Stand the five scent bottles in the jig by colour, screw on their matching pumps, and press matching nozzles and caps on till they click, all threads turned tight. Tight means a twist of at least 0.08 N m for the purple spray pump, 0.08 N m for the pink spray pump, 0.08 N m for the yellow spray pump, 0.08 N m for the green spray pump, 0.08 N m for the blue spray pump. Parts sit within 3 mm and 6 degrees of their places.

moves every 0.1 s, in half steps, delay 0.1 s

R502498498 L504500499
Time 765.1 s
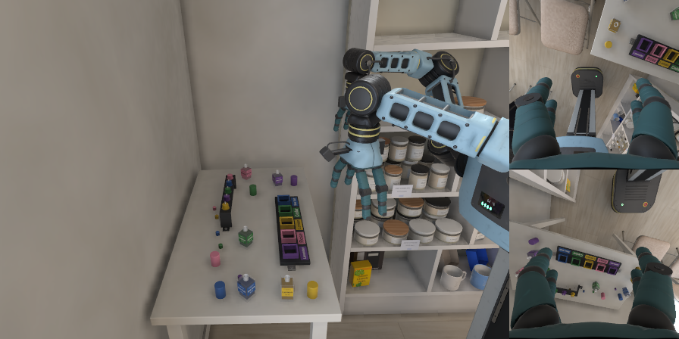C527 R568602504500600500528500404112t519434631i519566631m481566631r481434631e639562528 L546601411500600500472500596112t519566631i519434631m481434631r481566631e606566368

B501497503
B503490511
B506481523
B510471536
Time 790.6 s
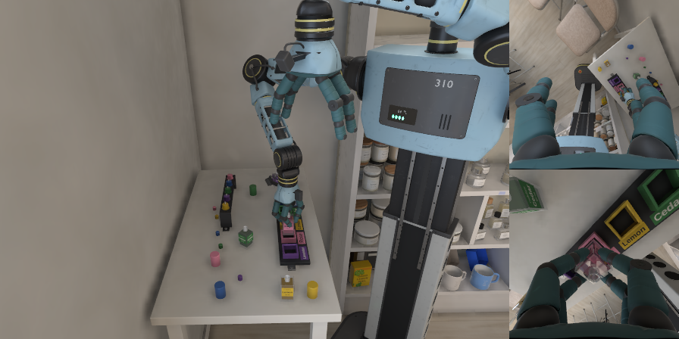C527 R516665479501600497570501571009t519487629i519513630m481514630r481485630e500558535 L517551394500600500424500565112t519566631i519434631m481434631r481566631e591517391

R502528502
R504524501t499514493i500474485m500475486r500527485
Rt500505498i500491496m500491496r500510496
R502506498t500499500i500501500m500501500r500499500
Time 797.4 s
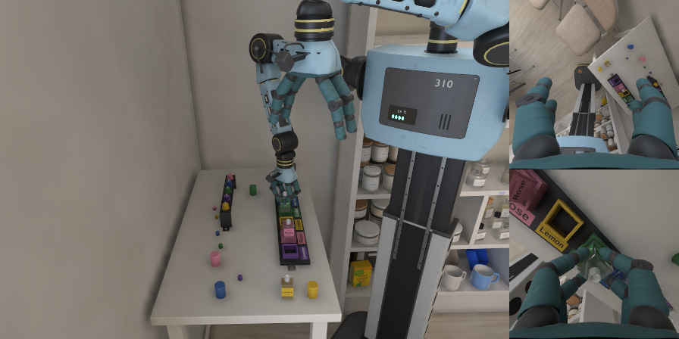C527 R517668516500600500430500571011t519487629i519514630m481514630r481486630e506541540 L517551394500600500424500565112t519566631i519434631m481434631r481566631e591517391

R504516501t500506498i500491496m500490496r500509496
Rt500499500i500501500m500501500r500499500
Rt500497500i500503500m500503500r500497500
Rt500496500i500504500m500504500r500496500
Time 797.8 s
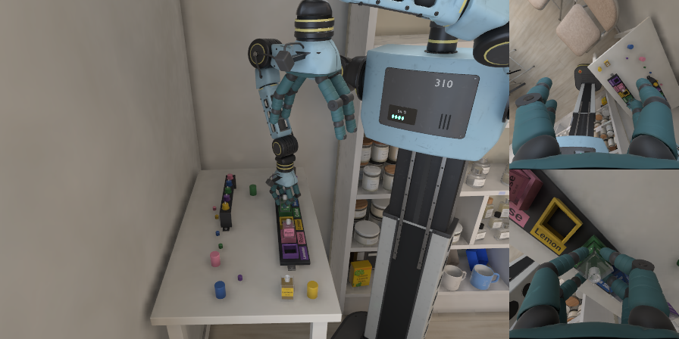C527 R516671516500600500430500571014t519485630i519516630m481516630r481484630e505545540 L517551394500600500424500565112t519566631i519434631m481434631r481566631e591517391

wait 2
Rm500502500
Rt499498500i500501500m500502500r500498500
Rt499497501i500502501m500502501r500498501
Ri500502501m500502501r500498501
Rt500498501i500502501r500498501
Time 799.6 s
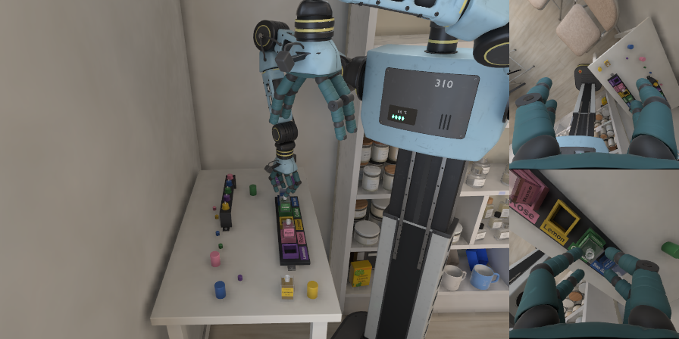C527 R516658520500600501436499576030t519477631i519523631m481523631r481477631e511530541 L517551393500600500424500565112t519566631i519434631m481434631r481566631e591517391

R498494632500592500500
R497504631500596500500
R495510629500598500500
R497514630502598500500
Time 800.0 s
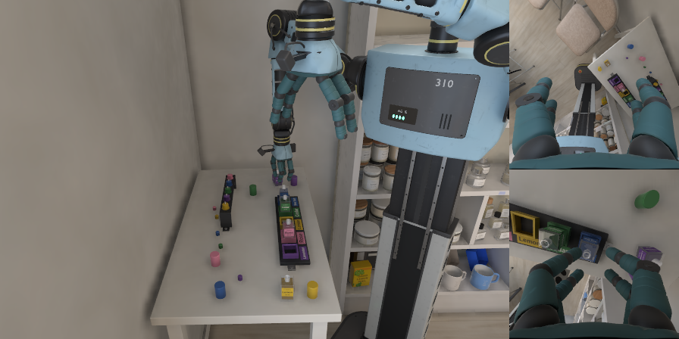C527 R515656543500600499486501599032t519476631i519524631m481524631r481476631e520525545 L517551394500600500424500565112t519566631i519434631m481434631r481566631e591517391

R495516627502592500500
R496518623502580500500
R497522605502562500500
R500524577502542500500
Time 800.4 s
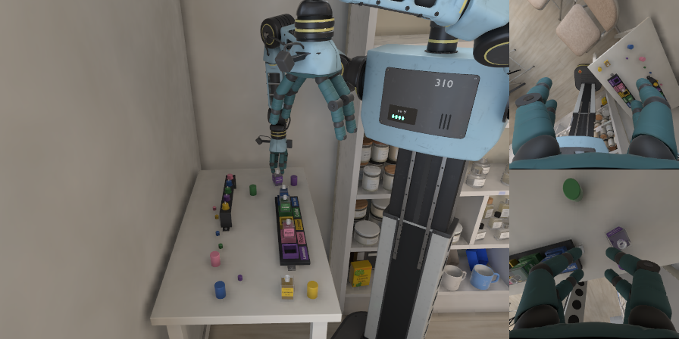C527 R514659562500600499532501595032t519476631i519524631m481524631r481476631e514530543 L517551394500600500424500565112t519566631i519434631m481434631r481566631e591517391

R502520547502524500500
R502510523502512500500
hold
hold
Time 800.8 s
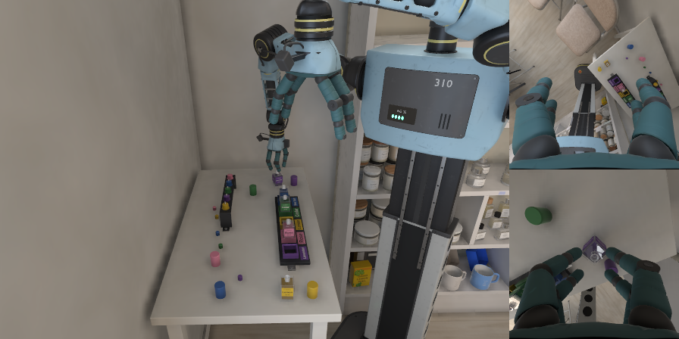C527 R513662572500600499550501587032t519476631i519524631m481524631r481476631e509537542 L517551394500600500424500565112t519566631i519434631m481434631r481566631e591517391

hold
hold
R504516499500498502500
R504530499
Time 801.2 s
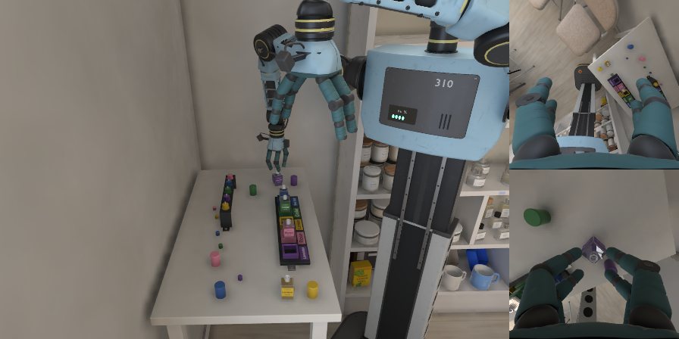C527 R513662572500600500550500586032t519476631i519524631m481524631r481476631e509537542 L517551394500600500424500565112t519566631i519434631m481434631r481566631e591517391

R503544496
R502548498502498500500t500505500i500495500m500495500r500505500
R502548498t500510500
R502542498t500504500i500495500m500495500r500505500e480550488
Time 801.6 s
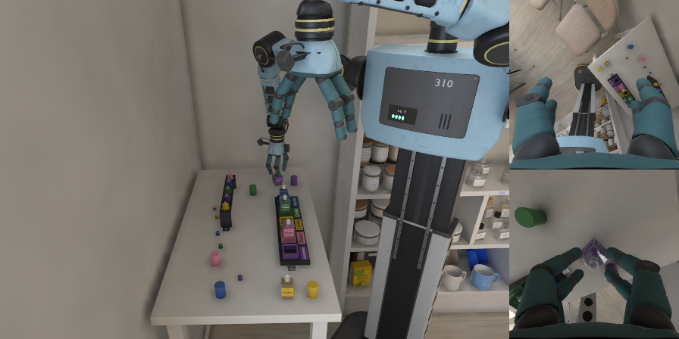C527 R513670572500600499549501587027t519479631i519522631m481522631r481478631e508545543 L517551394500600500424500565112t519566631i519434631m481434631r481566631e591517391

R504528499t500505500i500495500m500495500r500505500
R504514499t500503500i500495500m500495500r500505500
Rt500503500i500496499m500496499r500505499
Rt500509496i500485494m500485494r500515494
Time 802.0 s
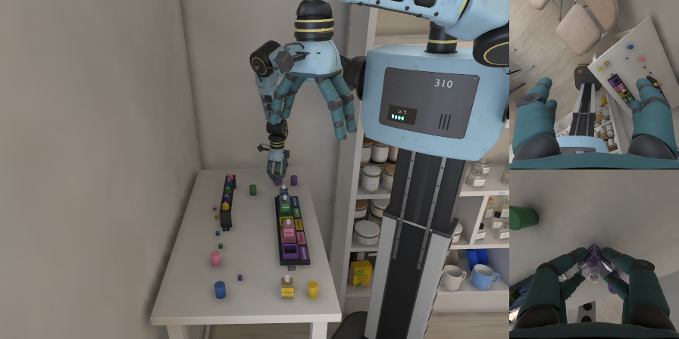C527 R513674572500600500549500587017t519484631i519517631m481517631r481483631e506549542 L517551394500600500424500565112t519566631i519434631m481434631r481566631e591517391

Rt500516493i500475488m500475488r500524488
R502496500t500517492i500474487m500474487r500525487
R502480500i500476487
R501456494t499515493
